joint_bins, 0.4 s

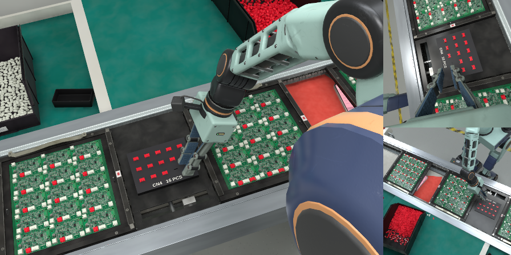R joints -27 34 4 107 37 39 74, 404 349 82, -13 40 -91, 96 30 -1, 22. Torso joints 276. Base. Camera -141 300 898, 62 4 -78, -1 -100 -6

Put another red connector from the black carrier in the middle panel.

109 139 126 108 123 128 150 41 128 128 128 128
